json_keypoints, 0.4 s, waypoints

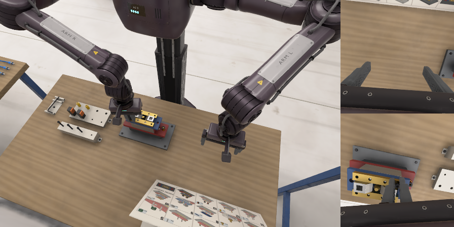R 405 -1 149, 0 0 -100, 29 -96 0, 9. L 423 361 172, 0 0 -100, 1 -100 0, 110. Base. Camera 709 287 857, -46 -18 -87, -31 95 -3
{"right": {"points": [404.7, -0.6, 268.8, 400.8, 12.9, 148.8, 409.3, -14.7, 148.9]}, "left": {"points": [423.4, 361.4, 291.9, 423.6, 296.3, 172.0, 422.8, 426.3, 171.9]}, "base": [0.0, 0.0, 0.000]}

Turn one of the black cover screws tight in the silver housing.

{"right": {"points": [404.6, -1.8, 269.2, 405.6, 7.5, 149.1, 403.5, -12.4, 149.2]}, "left": {"points": [423.3, 361.8, 292.0, 423.5, 296.7, 172.0, 422.7, 426.7, 171.9]}, "base": [0.1, -0.1, 0.000]}
